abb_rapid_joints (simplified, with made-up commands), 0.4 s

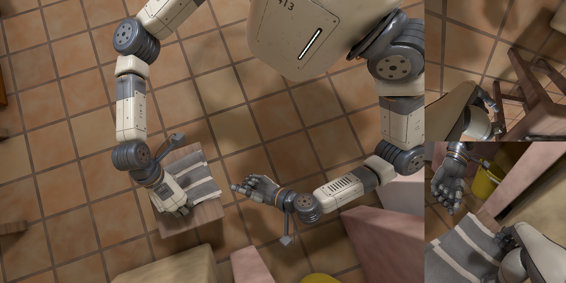R joints 64 23 -66 70 -96 59 145, 523 -1 325, 2 4 -100, 32 95 4, 60, tips 15 9 124, 21 84 126, 4 84 125, -13 85 122, -28 86 110. L joints 12 49 -29 99 87 -61 131, 418 120 269, 37 -92 -16, 22 -9 97, 7, tips 15 -31 124, 16 -62 125, 6 -44 74, -10 -40 66, -21 -39 59. Torso joints 14. Camera 431 51 977, -12 -10 -99, -60 80 -1
T_ROB_R: MoveAbsJ [64.1,22.6,-66.4,70.0,-95.6,59.4,144.9], v10, fine, tool0;
T_ROB_R: g_MoveTo 60.1;
T_ROB_R: Set_thumb [15.1,9.1,124.1];
T_ROB_R: Set_index [21.2,84.2,125.5];
T_ROB_R: Set_middle [3.7,84.2,125.2];
T_ROB_R: Set_ring [-12.6,84.6,121.7];
T_ROB_R: Set_little [-27.8,86.5,109.6];
T_ROB_L: MoveAbsJ [12.1,48.8,-29.0,98.9,86.7,-60.7,131.3], v10, fine, tool0;
T_ROB_L: g_MoveTo 6.6;
T_ROB_L: Set_thumb [15.0,-31.3,124.3];
T_ROB_L: Set_index [15.7,-62.2,125.2];
T_ROB_L: Set_middle [6.5,-43.6,74.5];
T_ROB_L: Set_ring [-9.8,-40.3,66.1];
T_ROB_L: Set_little [-21.4,-38.8,59.3];
Set_torso [14.0];

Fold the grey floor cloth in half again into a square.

T_ROB_R: MoveAbsJ [63.9,22.4,-66.4,69.6,-95.6,59.1,144.6], v10, fine, tool0;
T_ROB_R: g_MoveTo 60.2;
T_ROB_R: Set_thumb [15.2,8.8,124.1];
T_ROB_R: Set_index [21.2,84.7,125.5];
T_ROB_R: Set_middle [3.7,84.4,125.2];
T_ROB_R: Set_ring [-12.6,84.8,121.7];
T_ROB_L: g_MoveTo 6.8;
T_ROB_L: Set_thumb [15.1,-30.7,123.9];
T_ROB_L: Set_index [15.5,-62.0,125.1];
T_ROB_L: Set_middle [6.4,-43.6,73.9];
T_ROB_L: Set_ring [-9.8,-40.4,65.5];
T_ROB_L: Set_little [-20.9,-39.0,59.1];
